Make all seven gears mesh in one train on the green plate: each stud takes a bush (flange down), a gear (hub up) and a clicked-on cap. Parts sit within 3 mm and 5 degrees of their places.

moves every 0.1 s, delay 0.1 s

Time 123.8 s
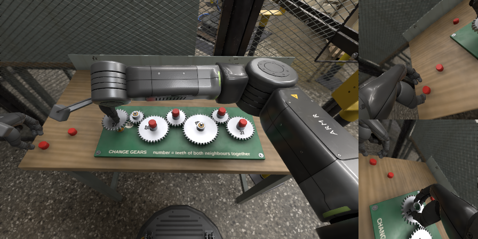C554 R451600325500600500438500579019t515530624i524565625m506564625r490543556l478541551e546558312 L390610309500600500515500401032t515477624i524430625m506429625r490460566l479461560e368538214 E500550

hold
hold
R502500499500502501500 L502502500
R502502499501504503500 L502506500
R502505499 L502510500
R501508499500501501500 L501512500
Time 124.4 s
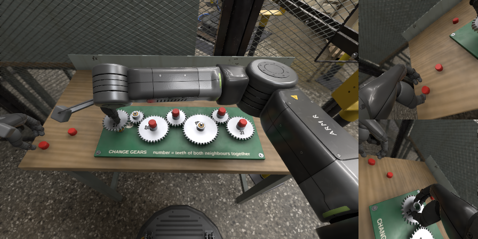C554 R451602325497600501441498581019t515530624i524565625m506564625r490543556l478541551e547560312 L390612310500600500515500401032t515477624i524430625m506429625r490460566l479461560e368538216 E500550

R501509499 L501513499
R501508500 L501511499t500497500i500503500m500503500
R501508500i497484494 L501508499t500495500i500505500m500505500
R501508500 L501504500t500495500i500505500m500505500
R501506499 L501501500t500496500i500505500m500506500
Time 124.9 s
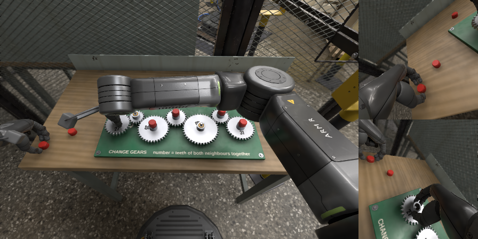C554 R451607325497600501441498581019t515530624i523565625m506564625r490543556l478541551e547564312 L390618309500600499515499401026t515474624i524433625m506433626r490460566l479461560e367539218 E500550

R502503500 L501500500t500496500i500505500m500505500
R502501500 Lt500496500i500505500m500506500
Lt500496499i500502499m500503499
Lt502484495i499507497m500507496r500500498l500500498
Lt503474490i498511496m499511494r500500497
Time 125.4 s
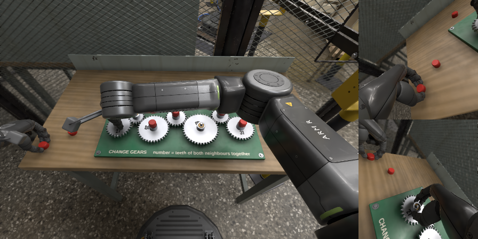C554 R451609325497600501441498581019t515530624i523565625m506564625r490543556l478541551e547565312 L390618310500600500515500401019t515472625i524438626m506438626r490460566l479461560e367540218 E500550

Lt503471488i498513495m499513493l501500497
Lt503472489i498514495m499514494r500500497
Lr500500497l501500497
hold
Lr500500497l500500498
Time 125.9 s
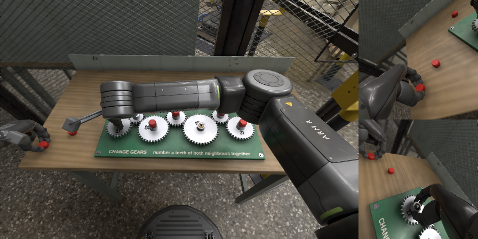C554 R451609325497600501441498581019t515530624i523565625m506564625r490543556l478541551e548564312 L390618310500600500515499401016t515469624i525438625m506438625r490460561l480461555e367540218 E500550

Ll500500498
L502499501
Lr500499497l500499498
L501499500
hold
R501499500t503525491m500489496 L501495499t502474490r499499499l500499499
